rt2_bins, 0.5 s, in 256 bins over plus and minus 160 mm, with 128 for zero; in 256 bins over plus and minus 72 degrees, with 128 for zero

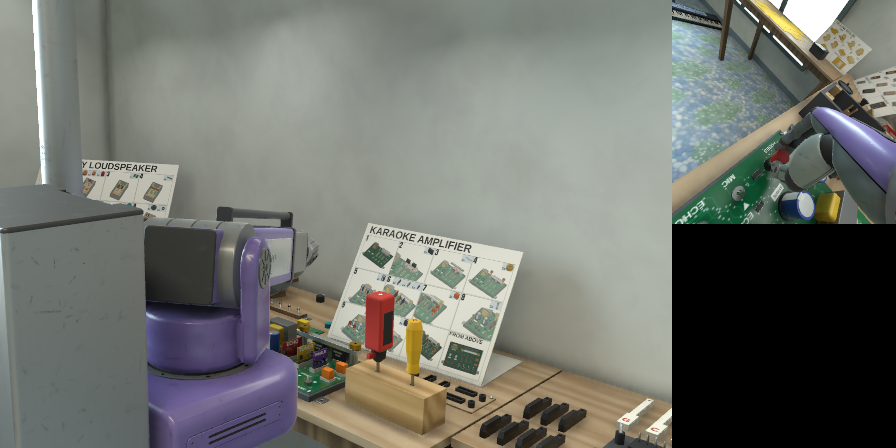R 481 412 68, -9 -5 -100, -34 94 -2, 13, tips 14 33 122, 24 61 122, 6 63 123, -8 28 65, -17 31 56. Base. Camera -525 -779 646, 72 67 -21, 68 -73 3

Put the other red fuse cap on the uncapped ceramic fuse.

0 128 128 120 128 128 128 254 128 128 128 128 128 128 128 128 128 128 128 128 128 128 128 128 128 128
